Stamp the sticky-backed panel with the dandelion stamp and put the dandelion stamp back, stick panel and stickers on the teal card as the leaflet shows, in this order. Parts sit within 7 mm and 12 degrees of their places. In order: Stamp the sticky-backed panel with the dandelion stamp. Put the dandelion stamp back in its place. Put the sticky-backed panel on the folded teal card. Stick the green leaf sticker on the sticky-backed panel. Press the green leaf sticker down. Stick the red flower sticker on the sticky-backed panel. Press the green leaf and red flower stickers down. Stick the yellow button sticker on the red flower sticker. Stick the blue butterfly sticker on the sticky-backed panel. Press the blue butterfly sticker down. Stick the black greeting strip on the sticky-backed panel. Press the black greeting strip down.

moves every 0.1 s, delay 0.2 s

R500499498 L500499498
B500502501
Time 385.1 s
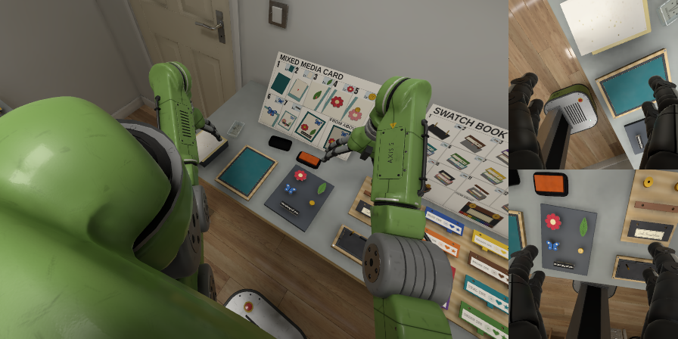C556 R569638346497599510589507455126t518426647i518574647m482574647r482426647e557598267 L453648375502600508587494548126t518574647i518426647m482426647r482574647e464610297 E539556

B502507503
B503515507
B505522511
B506529514
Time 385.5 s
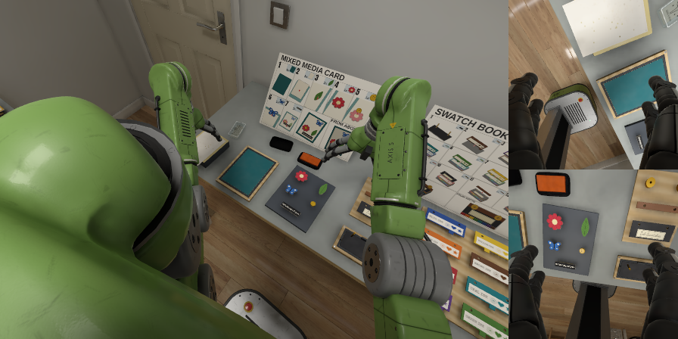C556 R569638347496599510589508455126t518426647i518574647m482574647r482426647e557598267 L452647375502600509587494548126t518574647i518426647m482426647r482574647e464610298 E539556

B508535516
B509541519
L499500500 B509546522
B510550524
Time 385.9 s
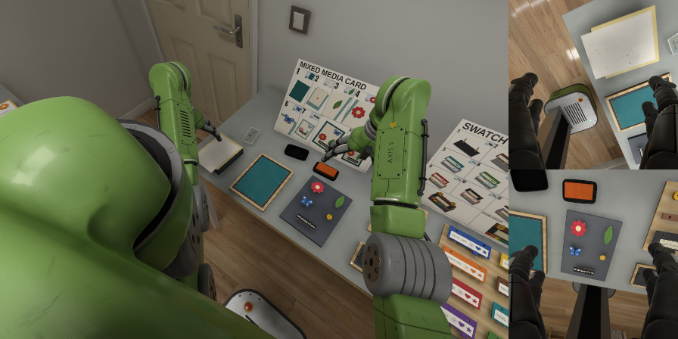C556 R569638346497599510589507455126t518426647i518574647m482574647r482426647e557598268 L452648375502600508587494548126t518574647i518426647m482426647r482574647e463610298 E539556

B511554525
B511556526
B511558527
B512559528
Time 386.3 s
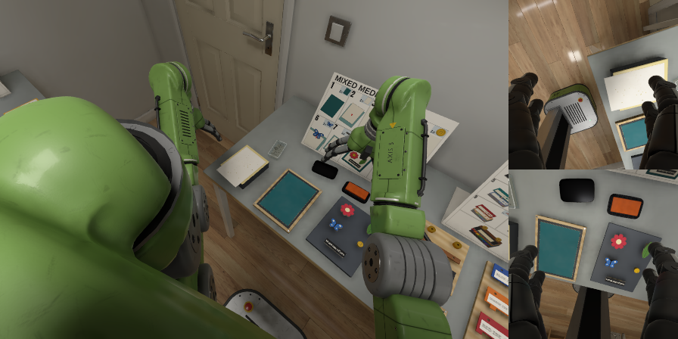C556 R569638346497599510589507455126t518426647i518574647m482574647r482426647e556598267 L452648375502600508587494548126t518574647i518426647m482426647r482574647e463610298 E539556

B512558528
B511557527
B511555526
B511552524
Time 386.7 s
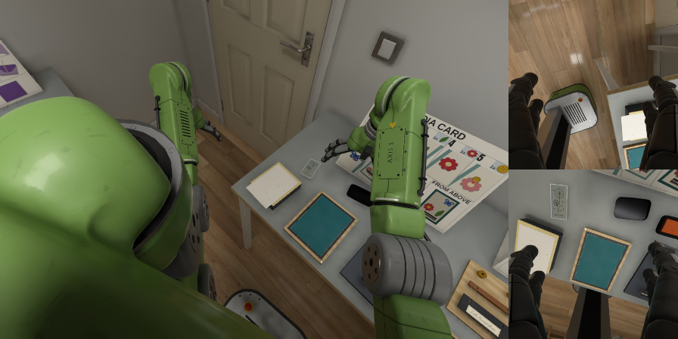C556 R569638346497600509589507455126t518426647i518574647m482574647r482426647e559598263 L453648374502600508587494548126t518574647i518426647m482426647r482574647e467610294 E539556

B510548522
B509543520
B508538518
B507532516
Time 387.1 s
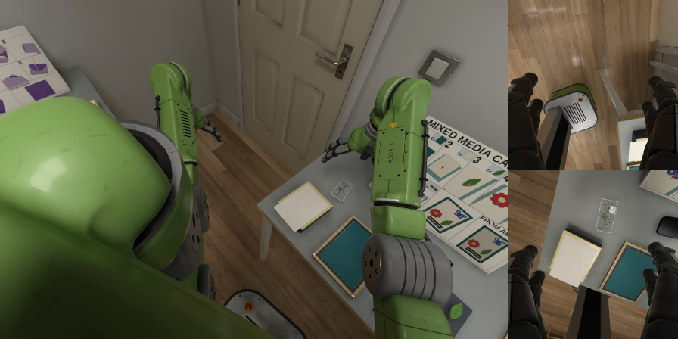C556 R570638345497600509589507455126t518426647i518574647m482574647r482426647e558598266 L453648374502600508587494548126t518574647i518426647m482426647r482574647e465610296 E539556

B505525512
B504518508
B502511505
B501504502
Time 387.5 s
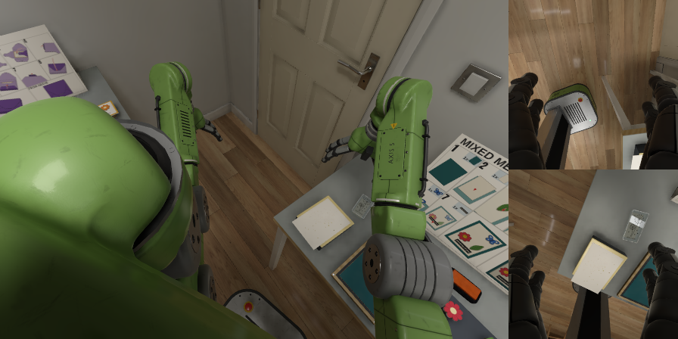C556 R570638345497600509589507455126t518426647i518574647m482574647r482426647e558598266 L453648374503600508587494548126t518574647i518426647m482426647r482574647e465610296 E539556

hold
hold
hold
hold
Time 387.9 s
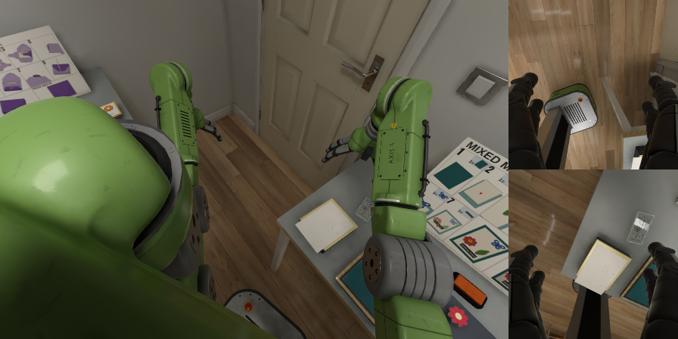C556 R570638346497599510589507455126t518426647i518574647m482574647r482426647e557598267 L453648375502600508587494548126t518574647i518426647m482426647r482574647e464610297 E539556

hold
E492499
E470498
E438496
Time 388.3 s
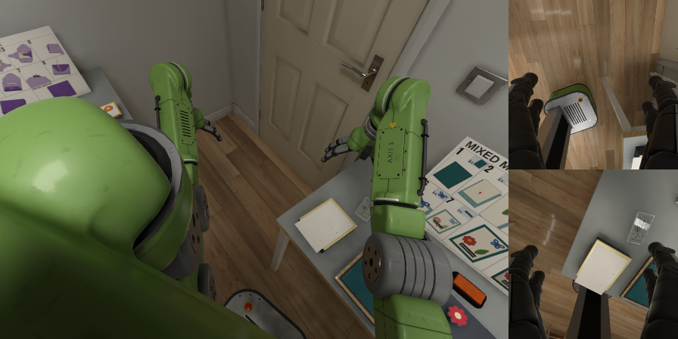C556 R569638346497600509589507456126t518426647i518574647m482574647r482426647e557598267 L452648374502600508587494549126t518574647i518426647m482426647r482574647e464610297 E538556

E405494
E378491
E361490
E356490
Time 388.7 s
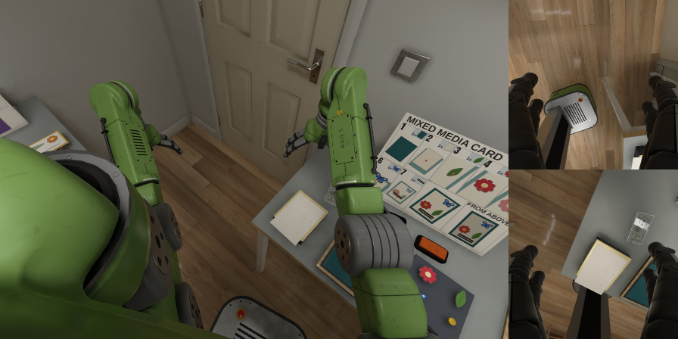C555 R525639363494599508599507489126t518426647i518574647m482574647r482426647e541598285 L405648349499600509565494575126t518574647i518426647m482426647r482574647e443611281 E519554

E363490
E381492
R502499499 E410494
E445496
